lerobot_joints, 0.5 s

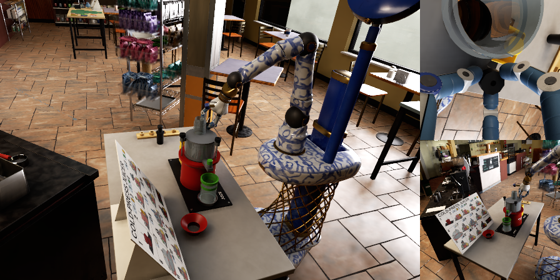R joints -13 2 -21 124 -17 34 99, 468 -106 272, 33 -23 -92, -13 -97 20, 22, tips 0 -18 145, 19 9 146, -15 10 146. Torso joints 490. Base. Camera 924 1012 878, -34 -80 -50, -94 34 9
{"j1.pos": -12.5, "j2.pos": 2.2, "j3.pos": -21.4, "j4.pos": 124.3, "j5.pos": -17.0, "j6.pos": 33.6, "j7.pos": 99.3, "grip.pos": 16, "thumb_x.pos": 0.0, "thumb_y.pos": -17.7, "thumb_z.pos": 145.2, "index_x.pos": 18.8, "index_y.pos": 9.5, "index_z.pos": 146.4, "middle_x.pos": -15.5, "middle_y.pos": 10.2, "middle_z.pos": 146.0, "t1.pos": 490.1, "forward.pos": 0.0, "left.pos": 0.0, "turn_left.pos": 0.0}

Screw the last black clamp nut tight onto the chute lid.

{"j1.pos": -16.4, "j2.pos": 6.0, "j3.pos": -21.1, "j4.pos": 120.3, "j5.pos": -25.6, "j6.pos": 41.6, "j7.pos": 129.6, "grip.pos": 5, "thumb_x.pos": 0.0, "thumb_y.pos": -7.7, "thumb_z.pos": 140.2, "index_x.pos": 0.8, "index_y.pos": 2.5, "index_z.pos": 137.4, "middle_x.pos": -1.5, "middle_y.pos": -1.8, "middle_z.pos": 137.0, "t1.pos": 490.0, "forward.pos": -0.1, "left.pos": 0.1, "turn_left.pos": 0.0}
